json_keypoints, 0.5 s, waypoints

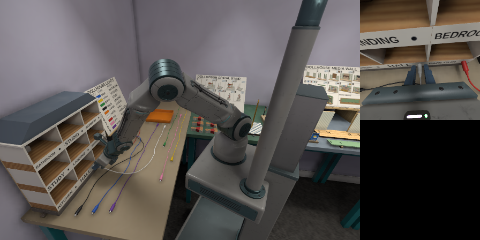R 575 348 848, 64 27 -72, 39 -92 0, 21. Base. Camera -58 652 1426, 45 -75 -49, -86 -52 2
{"arm": {"points": [498.1, 315.6, 934.0, 567.0, 366.9, 847.7, 582.7, 329.5, 847.6]}, "base": [0.0, 0.0, 0.000]}

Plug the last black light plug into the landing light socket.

{"arm": {"points": [495.6, 315.1, 935.3, 564.9, 365.2, 849.0, 579.8, 329.6, 848.9]}, "base": [-0.1, 0.0, 0.000]}
